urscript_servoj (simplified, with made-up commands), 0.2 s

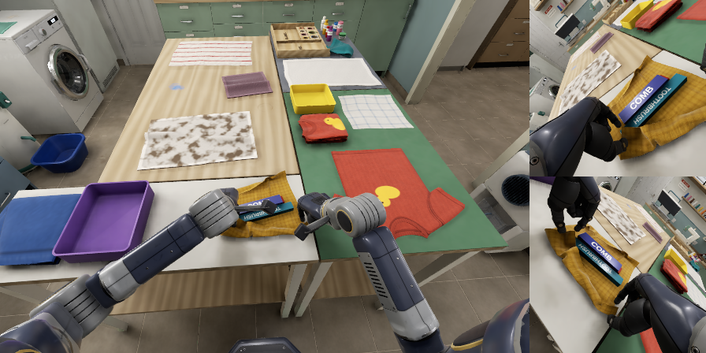R joints 71 16 -85 115 17 -78 1, 433 -136 32, 0 0 -100, 93 36 0, 11, tips 15 29 125, 16 65 125, 6 44 75, -10 40 66, -22 39 59. L joints 34 38 -83 109 7 -91 59, 453 64 48, 0 0 -100, -100 -5 0, 11, tips 15 -29 124, 15 -66 126, 6 -44 75, -10 -40 66, -22 -39 59. Torso joints 623. Base. Camera 110 -4 621, 65 -3 -76, -5 -100 0
right: servoj([1.2365, 0.2828, -1.4852, 2.0045, 0.3021, -1.3645, 0.0165])
right: rq_move(227)
right: set_thumb([0.015, 0.029, 0.125])
right: set_index([0.016, 0.065, 0.125])
right: set_middle([0.006, 0.044, 0.075])
right: set_ring([-0.010, 0.040, 0.066])
right: set_little([-0.022, 0.039, 0.059])
left: servoj([0.5892, 0.6566, -1.4494, 1.8953, 0.1156, -1.5879, 1.0345])
left: rq_move(226)
left: set_thumb([0.015, -0.029, 0.124])
left: set_index([0.015, -0.066, 0.126])
left: set_middle([0.006, -0.044, 0.075])
left: set_ring([-0.010, -0.040, 0.066])
left: set_little([-0.022, -0.039, 0.059])
set_torso([0.623])
set_base([0.000, 0.000, 0.0000])

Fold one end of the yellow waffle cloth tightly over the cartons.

right: servoj([1.2989, 0.2596, -1.5414, 1.9848, 0.2876, -1.3323, -0.0069])
right: rq_move(226)
right: set_index([0.015, 0.065, 0.125])
right: set_middle([0.006, 0.044, 0.074])
right: set_little([-0.021, 0.039, 0.059])
left: servoj([0.6086, 0.6373, -1.4760, 1.8782, 0.0950, -1.5568, 1.0369])
left: set_thumb([0.015, -0.028, 0.124])
left: set_index([0.016, -0.065, 0.125])
left: set_little([-0.021, -0.040, 0.059])
